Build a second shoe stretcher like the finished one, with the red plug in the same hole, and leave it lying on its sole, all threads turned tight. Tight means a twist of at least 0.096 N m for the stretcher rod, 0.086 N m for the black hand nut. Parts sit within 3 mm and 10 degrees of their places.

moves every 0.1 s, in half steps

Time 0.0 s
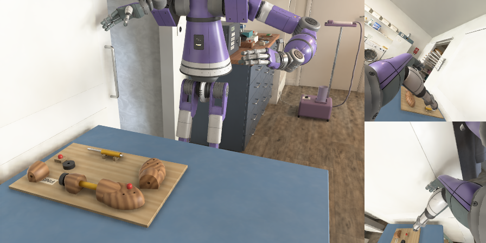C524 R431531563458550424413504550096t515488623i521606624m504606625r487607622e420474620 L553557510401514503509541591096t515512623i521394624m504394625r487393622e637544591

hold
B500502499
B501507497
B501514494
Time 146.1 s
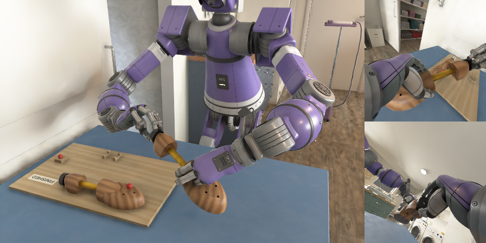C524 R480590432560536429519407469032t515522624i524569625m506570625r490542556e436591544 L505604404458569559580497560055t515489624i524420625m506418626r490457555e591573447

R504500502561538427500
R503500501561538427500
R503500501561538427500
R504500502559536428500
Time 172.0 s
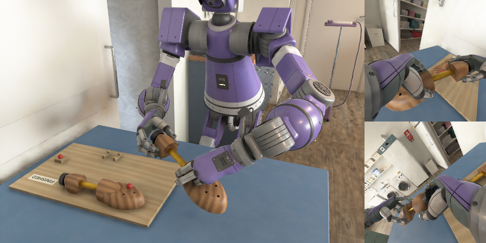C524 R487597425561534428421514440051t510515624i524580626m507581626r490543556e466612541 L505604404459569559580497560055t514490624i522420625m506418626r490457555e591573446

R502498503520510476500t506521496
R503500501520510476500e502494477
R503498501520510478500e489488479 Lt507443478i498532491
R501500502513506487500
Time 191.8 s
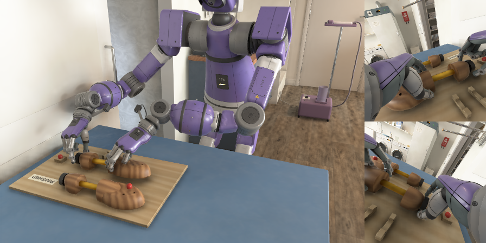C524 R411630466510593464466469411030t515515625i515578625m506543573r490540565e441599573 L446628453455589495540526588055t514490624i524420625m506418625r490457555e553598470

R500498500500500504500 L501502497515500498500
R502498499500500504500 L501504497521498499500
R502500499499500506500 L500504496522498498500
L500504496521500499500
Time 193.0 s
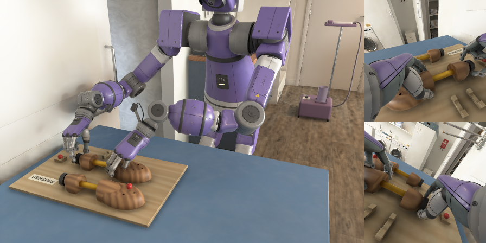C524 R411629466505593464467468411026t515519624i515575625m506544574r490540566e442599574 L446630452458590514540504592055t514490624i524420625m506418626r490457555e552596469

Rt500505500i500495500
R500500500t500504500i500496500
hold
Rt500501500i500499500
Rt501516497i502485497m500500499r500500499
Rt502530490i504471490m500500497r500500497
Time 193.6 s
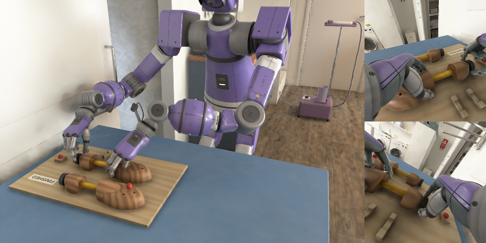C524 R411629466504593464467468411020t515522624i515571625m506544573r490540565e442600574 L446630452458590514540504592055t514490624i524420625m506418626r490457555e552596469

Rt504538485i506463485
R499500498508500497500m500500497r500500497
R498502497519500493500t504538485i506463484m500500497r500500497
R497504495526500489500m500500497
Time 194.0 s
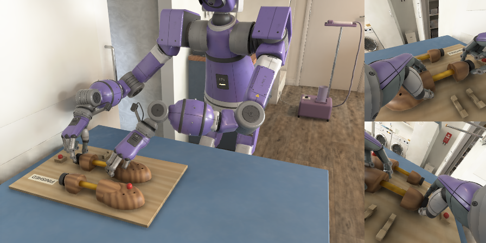C524 R411630466508596473466477409019t515524624i515571625m506544569r490540561e441598571 L446630452458590514540504592055t514490624i524420625m506418626r490457555e552596469

R499506494532500487500m500500497r500500497
R499506494534500486500
R499506494535500485500i505462484m500500497r500501497
R500508493536500487500
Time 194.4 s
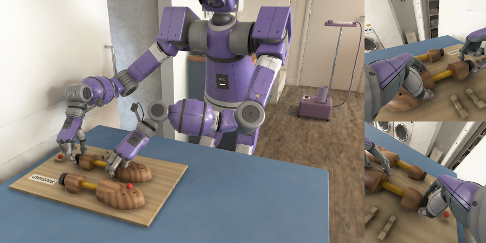C524 R410630465518598497465503407019t515524624i515571625m506544566r490541558e436593560 L446630452458590514540504592055t515490624i524420625m506418626r490457555e552596469

R499508494536500487500m500500497r500501498
R499508494535500488500
R497508495532500487500
R498510497529500489500m500501499r500501499
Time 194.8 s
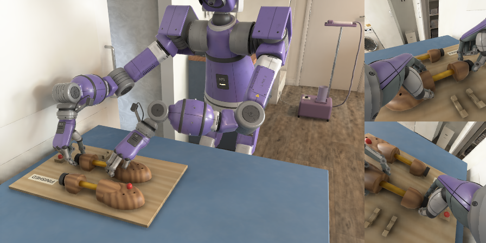C524 R410630465527594520466529410019t515523624i515570625m506544564r490542557e434588546 L446630452458590514540504592055t515490624i524420625m506418626r490457555e552596469

R498510497527500490500
R499508498524500492500
R499508498522500493500
R500508500 L500498500501500502500
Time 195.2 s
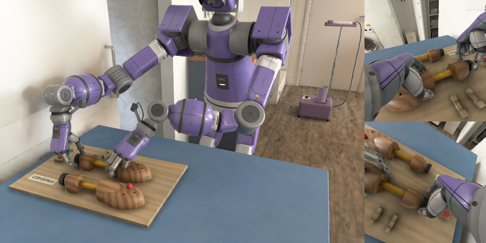C524 R410630464532588534468544416020t515523624i515570625m506545563r490542556e434582535 L446630452458590514540504592055t515490624i524420625m506418626r490457555e552596469

R501508502506500499500
hold
hold
R500504504498498501500
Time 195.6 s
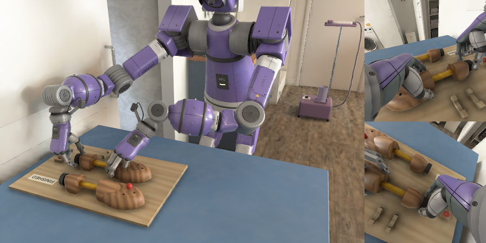C524 R410630464532588535469544416020t515523624i515570625m506545563r490543556e434582534 L446631452458589514540504592055t515490624i524420625m506418626r490457555e552596469

R500502504497498502500t504530490i505472490
R499502503t501511498i502490498
Rt499499500i499500500
Rt498499500i498501500
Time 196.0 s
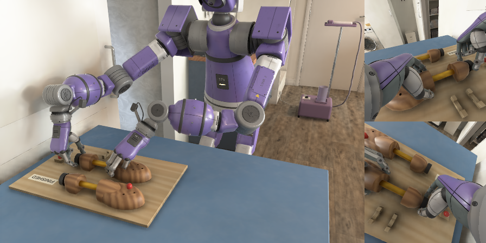C524 R410630464531589534469543415023t515521625i515571625m506545563r490542556e434583535 L445631452458589514540504592055t514490624i524420625m506418626r490457555e552596469

Rt499499500i499502500
Rt499499500i500502500
Rt500494499i500505500m500500502r500499502
Ri500506500m500499506r500499505
Rt500497500i500504500r500498506
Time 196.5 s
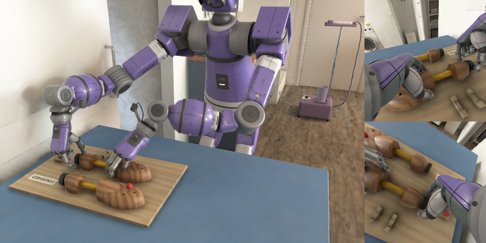C524 R410630465531589534469543415030t515516624i514577625m506544565r490542558e434583535 L445630452458590514540504592055t514490624i524420625m506418626r490457555e552596469

Rt500501500i501500500m500500506r500499506
R500498500t500501500m500500506r500499505
R499492498i500499500
R497486495t500497500i500503500r500500502
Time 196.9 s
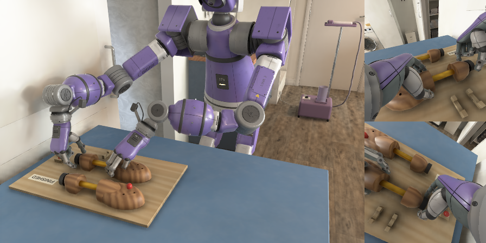C524 R410629464531589534469543415030t515516624i515577625m506544573r490540565e434582535 L445630452458589514540504592055t514490624i524420625m506418626r490457555e552596469

R492476491t500493500i500507500
R488468489499500503500i500507500r500500501
R484464493496502505500
R478466502494506509500t500499500i500501500
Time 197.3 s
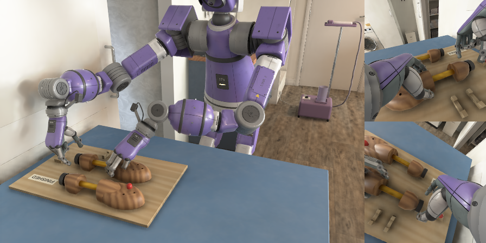C524 R407623462529590533468542415039t515510624i515584625m506544574r490540566e433579533 L445631452458589514540504592055t514490624i524420625m506418626r490457555e552596469

R471470514488512515500t500495500i500505500
R469476522484516519500i500505500
R468478527482518523500
R469480526482518523500
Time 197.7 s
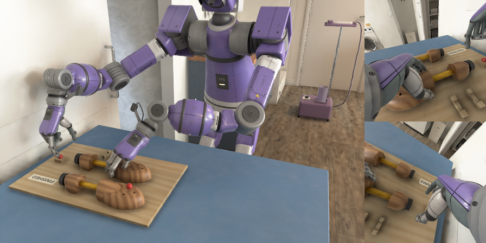C524 R401618465521595522455529415046t515506624i515588625m506544574r490540566e430581544 L445631452458590514540504592055t514490624i524420625m506418626r490457555e552596469

R469482526482518523500
R469482526480518522500
R474492523484514519500
R481508519488512515500
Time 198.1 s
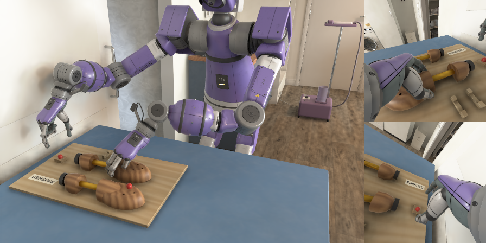C524 R393614471504600504440506420047t515505624i515589625m506544574r490540566e429584556 L445630452458589514540504592055t514490624i524420625m506418626r490457555e552596469

R487520510494508509500
R495524503498502504500
R498518501
R501508502500500500500
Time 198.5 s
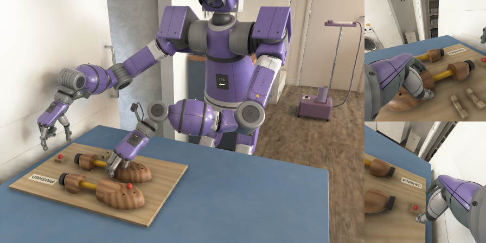C524 R391619472500600501437501422047t515505624i515589625m506544574r490540566e430586560 L445631452458589514540504592055t514490624i524420625m506418626r490457555e552596469

R500500500
hold
hold
Rt500498501i501503501m500500505
Rt500493501i504509501m499504523
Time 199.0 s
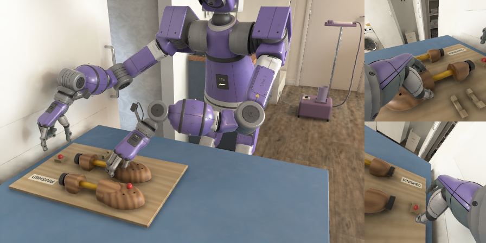C524 R391619472500600501437501422049t515503625i516591626m506543577r490540566e430586560 L445630452458589514540504592055t514490624i524420625m506418626r490457555e552596469

Rt500487500i506513500m498527544
Rt500486498i507512498m499552544
Rm500556526
Ri503504499m502538507
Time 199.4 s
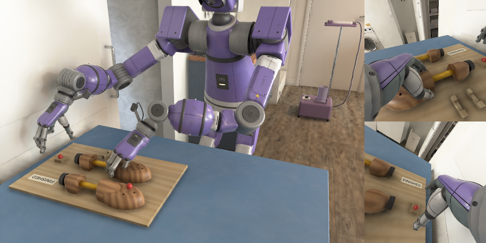C524 R391619472500600501437501422096t515489623i523605624m505597626r490540566e430586560 L445630452458589514540504592055t514490624i524420625m506418626r490457555e552596469

Rm502517500
hold
hold
Rt500508502i500497501m500498500 L502500499500500500500t506454487i497524495m500521495
Rt500513501i500492501m500492499 Lt502484499i499508499m500507499
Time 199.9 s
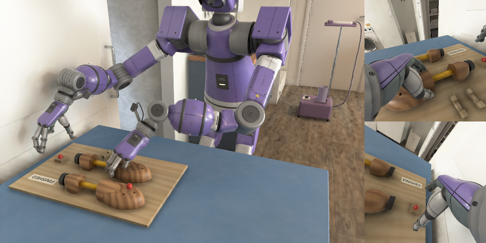C524 R391619472500600501437501422096t515490623i524606624m507606626r490540566e430586560 L445630452458590514540504592056t514490624i524420625m506418626r490457555e552596469

Rt500515501i500489501m500488500 Lt500501500i500499500m500499500
R500502500t500511500i500488500m500488500 Lt500501500m500499500
Rt500511500i500489500m500488500 Lt500501500i500498500m500498500
Rt500513500i500488500m500488500 Lt500501500i500498500m500498500
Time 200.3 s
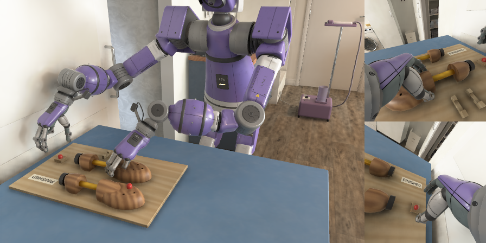C524 R391619472500600501437501422070t515506624i524590625m506591625r490540566e430586560 L446630452458590514540504592061t515493624i524418625m506416626r490457555e552596469

Rt500513500i500488500m500488500 Lt500504499i500495500m500495500r500501502
Rt500511500i500488500m500488500 Lt500508499i500490500m500490500
Rt500509500i500488500m500488500 Lt500505500i500492500m500492500r500501506
Rt500509500i500488500m500488500 Lt500501500i500497500m500497499r501503508
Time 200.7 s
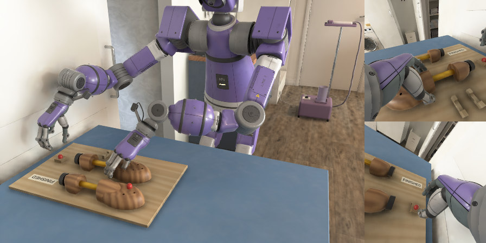C524 R391619472500600501437501422040t515521625i524575626m506576625r490540566e430586560 L446630452458589514540504592076t514499624i524409625m506407626r490458558e552596469

Rt500499500i500498500m500498500 Lt501497501i500502500m500502500r500502510
Rt501504499i500497499m500497499r500500498 Lm500504500r500500509
Rt500501500i500497500m500497500r500501500 Lr500499507
Rt500504500i500495500m500495500r500500501 Lt500499500r500499505
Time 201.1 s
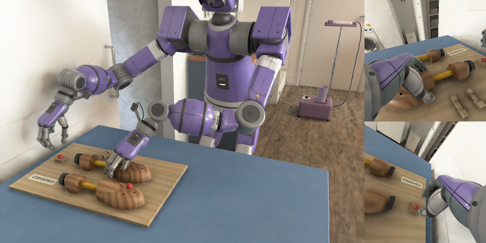C524 R391619472500600501437501422030t515525624i524569625m506570625r490540565e430586560 L446630452458590514540504592071t515497625i524411625m506410626r490460568e552596469

R500500500t500503500m500496500r500500501
Rt500504499m500498499 L498504501
Rt500501500i500499500m500499500
Rt500502500i500498500m500499500
Rt500504499i500497499m500498500r500500497 Lr500500502
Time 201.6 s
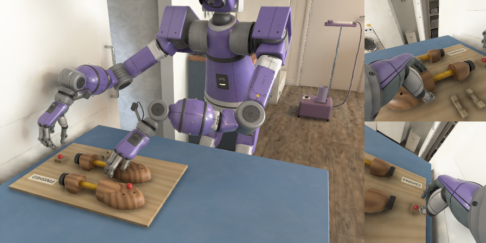C524 R391619472500600501437501422022t515529624i524565625m506566625r490540566e430586560 L446630452458590514540504592070t515496624i524411625m506411626r490460569e552596469

Rt500500501i500501500m500499500r500499500 Lr500500501
R500502500t500499500i500501500r500500501
R500504500
Rt500499500 Lr499500500
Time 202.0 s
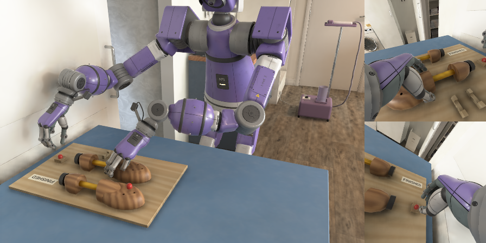C524 R391619472500600501437501422021t515529624i524565625m506565625r490540566e430586560 L446630452458590514540504592070t515496624i524411625m506411626r490460569e552596469

R499502498 Lr500500499
R499504498
Lr500500499
R500502500
R500502500 Lr500500499
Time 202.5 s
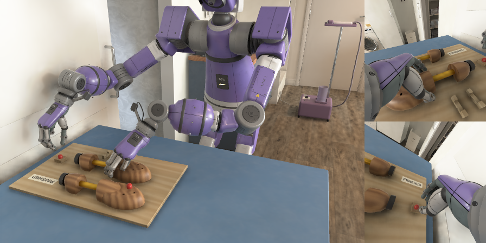C524 R391620472500600501437501422022t515528624i524565625m506565625r490540566e431587560 L446630452458590514540504592070t515496624i524411625m506411626r490460567e552596469

R500504500
R500504500
hold
R502504499 Lr500500499
